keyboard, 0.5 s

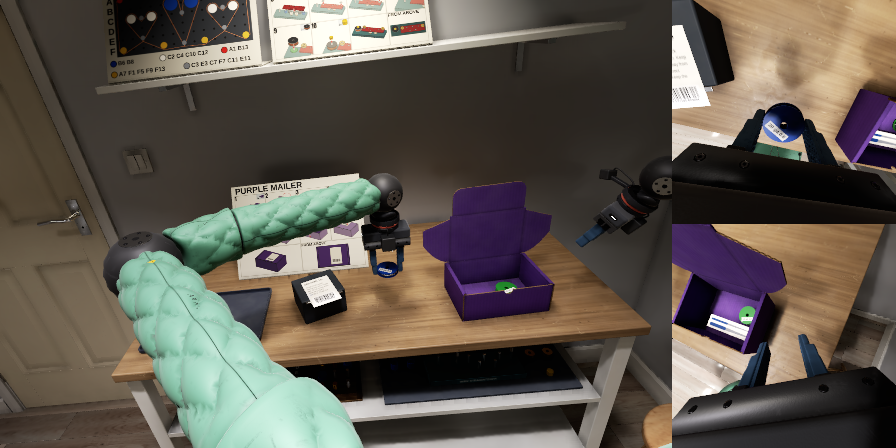R 552 504 786, -34 85 41, 82 6 57, 40. L 69 540 795, 0 100 4, 100 0 6, 53. Base. Camera 675, -5 45 89, 99 11 0

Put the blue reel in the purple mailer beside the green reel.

R> d1 L> d141 f1 w7 x8
